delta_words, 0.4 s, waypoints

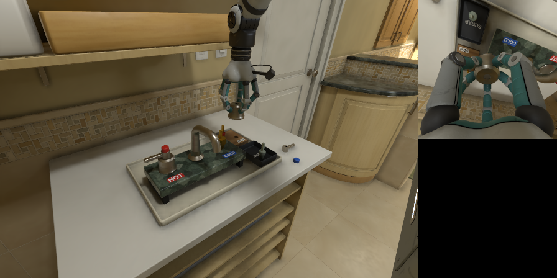R 95 256 653, 0 100 0, -100 0 -1, 44, tips 0 -29 146, 28 -9 146, 17 24 146, -18 25 146, -29 -10 146. Base. Camera 469, 0 51 86, 100 0 0

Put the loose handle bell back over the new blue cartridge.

R left 53 down 34 near 37 ccw 10 close 15t500511496i487504495m491486493r508488494l514505494 B500500500
